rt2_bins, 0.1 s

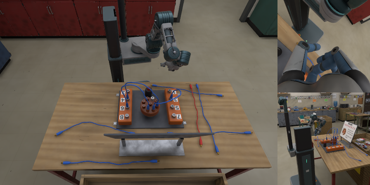R 218 -320 200, -6 64 -76, 100 -1 -8, 23, tips 0 -27 158, -15 0 130, 0 16 157, 23 0 97. Base. Camera -143 -1157 990, 10 61 -78, 99 -17 0

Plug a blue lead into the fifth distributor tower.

0 128 128 128 128 128 128 217 128 128 128 128 128 128 128 128 128 128 128 128 146 128 125
